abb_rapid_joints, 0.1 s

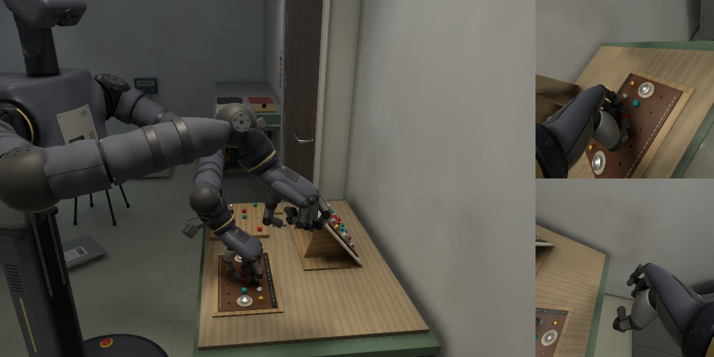R joints 92 37 -82 75 -114 70 -140, 701 -220 254, 0 0 -100, 100 0 0, 28, tips 16 17 107, 16 77 108, 6 43 74, -10 40 66, -21 39 59. L joints 63 5 -85 80 28 -73 71, 566 -88 20, 0 0 -100, -99 16 0, 2, tips 18 -34 106, 18 -58 108, 6 -45 63, -10 -42 56, -22 -42 51. Torso joints 736. Base. Camera 782 -857 625, -19 90 -39, 98 21 1
T_ROB_R: MoveAbsJ [92.3,37.3,-82.5,75.4,-113.6,70.3,-139.7], vmax, fine, tool0;
T_ROB_R: g_MoveTo 28.1;
T_ROB_R: Set_thumb [15.9,16.9,106.8];
T_ROB_R: Set_index [16.0,76.7,107.8];
T_ROB_R: Set_middle [6.4,43.3,74.1];
T_ROB_R: Set_ring [-9.9,39.9,65.9];
T_ROB_R: Set_little [-21.1,38.7,59.2];
T_ROB_L: MoveAbsJ [63.1,5.5,-85.3,80.5,28.5,-73.5,71.4], vmax, fine, tool0;
T_ROB_L: g_MoveTo 2.2;
T_ROB_L: Set_thumb [17.5,-34.0,106.2];
T_ROB_L: Set_index [18.3,-57.7,108.4];
T_ROB_L: Set_middle [6.3,-44.7,63.2];
T_ROB_L: Set_ring [-10.3,-41.9,56.1];
T_ROB_L: Set_little [-21.8,-41.5,50.9];
Set_torso [736.2];
Set_base [0.0,0.0,0.0];

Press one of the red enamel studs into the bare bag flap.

T_ROB_R: g_MoveTo 28.4;
T_ROB_R: Set_thumb [15.9,16.6,106.0];
T_ROB_R: Set_index [16.0,77.0,107.8];
T_ROB_R: Set_middle [6.4,43.3,74.2];
T_ROB_R: Set_ring [-9.9,39.9,66.1];
T_ROB_R: Set_little [-20.7,39.0,58.3];
T_ROB_L: MoveAbsJ [62.6,5.4,-85.5,79.9,28.0,-72.9,71.4], vmax, fine, tool0;
T_ROB_L: g_MoveTo 0.0;
T_ROB_L: Set_thumb [18.5,-42.6,102.5];
T_ROB_L: Set_index [20.0,-48.0,103.1];
T_ROB_L: Set_middle [6.3,-44.8,63.2];
T_ROB_L: Set_ring [-10.5,-42.2,55.9];
T_ROB_L: Set_little [-21.1,-40.7,51.5];
